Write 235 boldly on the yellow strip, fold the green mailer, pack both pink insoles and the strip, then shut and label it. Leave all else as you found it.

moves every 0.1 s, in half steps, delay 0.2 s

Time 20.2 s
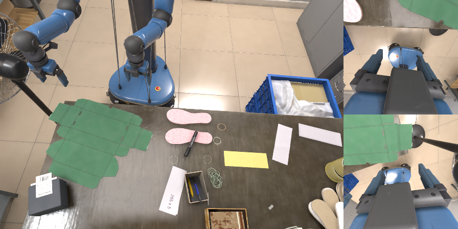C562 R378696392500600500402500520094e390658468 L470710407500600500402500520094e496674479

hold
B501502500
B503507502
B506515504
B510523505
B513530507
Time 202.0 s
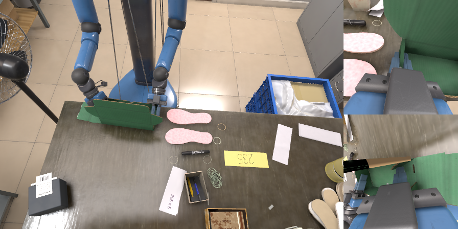C562 R430736370544577454416553508000e403691478 L489735365489548413401501512012e515689491

R433498532501500498500
R439494548499502520500
R462492570495506540500
R481490587487510552500
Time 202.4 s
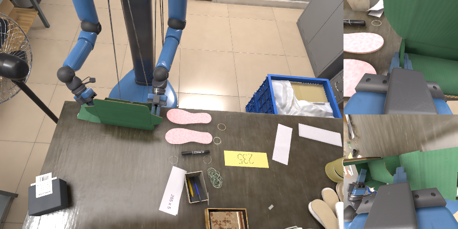C562 R418736377551575457420559508000e403691480 L489735365489548413401501513012e515689491

R490494583477510554500
R489502569469510552500 L503504500499500502500
R487506555467508545500 L504504498499500504500
R491504545470506538500 L504504498499500504500
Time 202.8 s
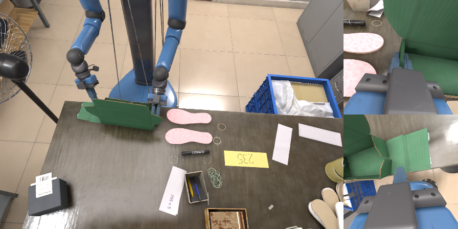C562 R412734394520583448405529509000e405688504 L489735365489547413401501513012e515689491

R494510535475504529500 L503504500499502507500
R497522521482500519500 L503504500499502510500
R499524510491500511500 L504504498501500508500
L503504500499500507500
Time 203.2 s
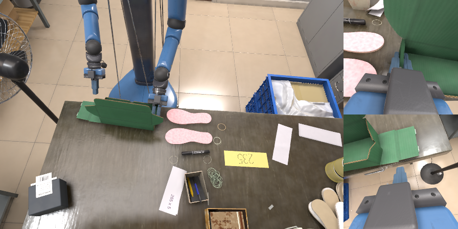C562 R409736404495571430401503510000e392681521 L490735365487547413401497513012e515689492

hold
hold
hold
R500490497509500489500
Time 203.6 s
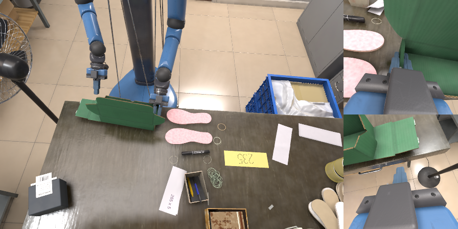C562 R409739406491568427401498510000e388680522 L490735365485547413401492513012e514689492

R501478496517500477500
R505468491522498468500
R508464488527494462500
R512472476527490460500
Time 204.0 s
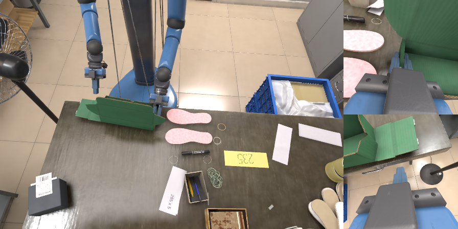C562 R409737405497573431401506511000e394680522 L490735365485547413401492513012e514689492

R515490460524486460500 L500504500
R516502453522484458500
R515504452521484460500
R525506453517486462500 L500504500
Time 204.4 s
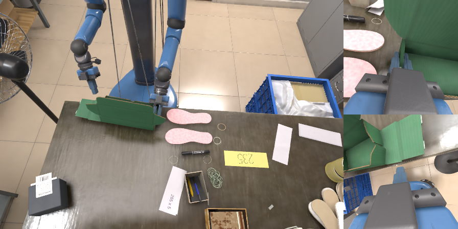C562 R412731400524581447406533508000e407686511 L490735365485547413401492513012e514689492

R539508454514488465500
R542506463517490483500
R536502470523488509500
R531496479527486523500
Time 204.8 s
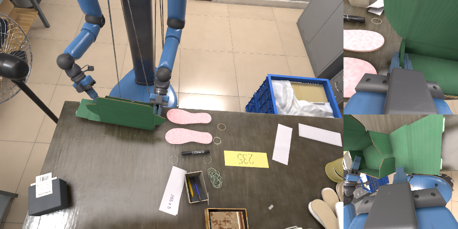C562 R417733390553576461419558504000e406691490 L490735365485547413401492513012e514689492

R529492485529486525500
R533496492531484516500
R539500497536482504500
R540502505533484499500
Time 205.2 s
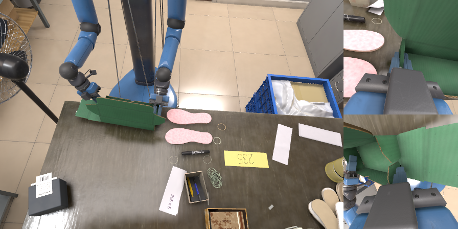C562 R425732385546587482412547506000e403691475 L490735365485547413401492512012e514689492

R538502514525488498500
R525502514515492497500
R510500506
hold
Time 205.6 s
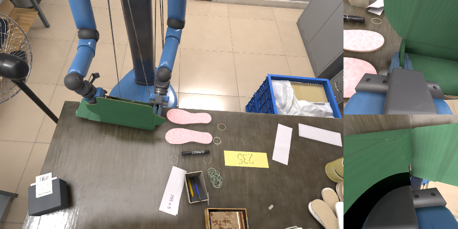C562 R433733386545589508411544506000e404689461 L490735365485548413401492513012e514689492

hold
hold
hold
R484498491492506501500
R467496483480512502500
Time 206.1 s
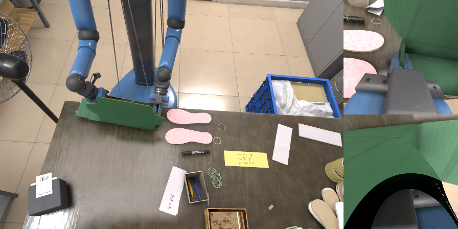C562 R434733387545588511411545506000e404689460 L490735365484547413401492514012e514689492

R458498488469514503500
R453498500464516506500
R448494518461518512500
R445492534460518519500
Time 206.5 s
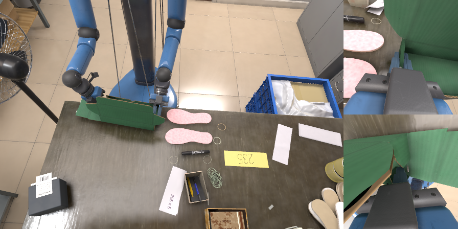C562 R428732385545589495411545506000e403690466 L490735365484547413401492514012e514689492

R453494549460518532500
R462496560458518540500
R468502557455514543500
R471510549454512542500 L500504500499500502500
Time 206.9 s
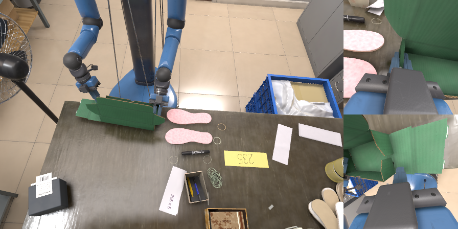C562 R417731392528589464406533507000e404690492 L490735365485547413401492513012e514689492

R475518542457508535500 L500504500500500503500
R481522534463506529500 L500504500499500504500
R490530521476504519500 L502504501499500504500
R499534507 L503504500500500506500
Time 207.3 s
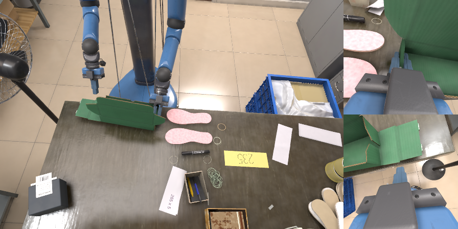C562 R410733403498576435401506510000e395682519 L490735365485547413401491513012e514689492

R500526500 L503504500500500506500
L500504500499500504500
L500504500
R500500500
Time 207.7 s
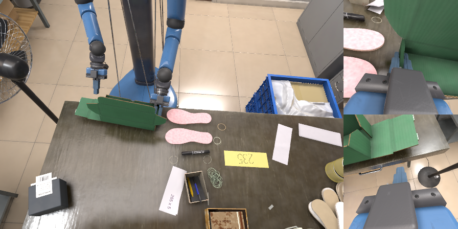C562 R409739406491568427401499511000e388680522 L491735364483547414402488513012e514689492

hold
hold
R500500500500500500540
R500500500500500500540
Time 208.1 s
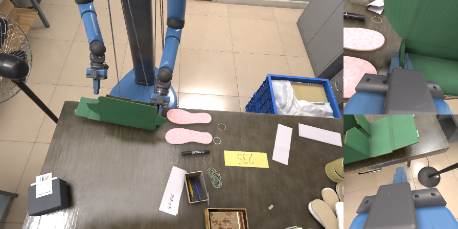C562 R409739406491568427401499511000e388680522 L491735364483547414402487512012e514689492

R500500500500500500540
R501500498500500500540
R501500498500500500530
hold
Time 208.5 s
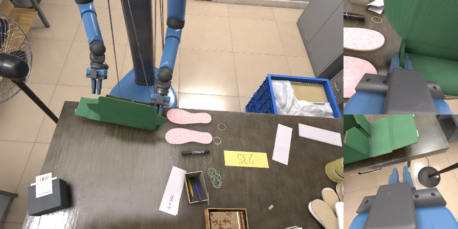C562 R409739406491568427401499511023e389680522 L491735364483547414402487512012e514689492

hold
R498502490
R498504477
R497502469
